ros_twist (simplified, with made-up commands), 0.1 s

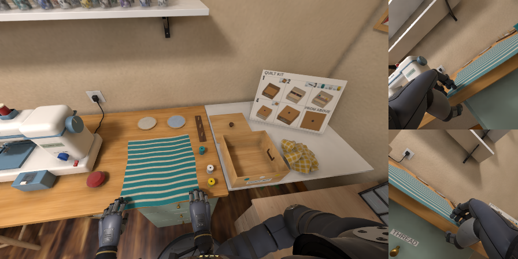R 321 -34 -6, 70 0 -72, 72 -1 70, 32, tips 15 28 124, 21 75 126, 4 75 126, -12 73 122, -28 75 109. L 321 247 -5, 70 0 -72, -72 0 -70, 42, tips 16 -22 124, 21 -74 126, 4 -84 125, -12 -69 122, -28 -71 109. Base. Head -8 48. Camera 128 -11 657, 66 -9 -74, -14 -99 0

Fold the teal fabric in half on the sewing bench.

right_twist: {linear: {x: -0.005, y: -0.002, z: 0.012}, angular: {x: 0.00, y: 0.00, z: 0.00}}
right_gripper: {position: 0.021}
right_thumb: {thumb_x: 0.000, thumb_y: 0.016, thumb_z: -0.002}
right_index: {index_x: 0.000, index_y: 0.000, index_z: 0.000}
right_middle: {middle_x: 0.000, middle_y: 0.000, middle_z: 0.000}
right_ring: {ring_x: 0.000, ring_y: -0.021, ring_z: 0.000}
right_little: {little_x: 0.000, little_y: -0.023, little_z: 0.000}
left_twist: {linear: {x: -0.006, y: 0.003, z: 0.012}, angular: {x: 0.00, y: 0.00, z: 0.00}}
left_gripper: {position: 0.032}
left_thumb: {thumb_x: 0.004, thumb_y: -0.022, thumb_z: -0.004}
left_index: {index_x: 0.000, index_y: 0.026, index_z: -0.003}
left_middle: {middle_x: 0.000, middle_y: 0.000, middle_z: 0.000}
left_ring: {ring_x: 0.000, ring_y: 0.016, ring_z: 0.000}
left_little: {little_x: 0.000, little_y: 0.014, little_z: 0.000}
cmd_vel: {linear: {x: 0.000, y: 0.000}, angular: {z: 0.00}}
head: {pan: 0.00, tilt: 0.00}
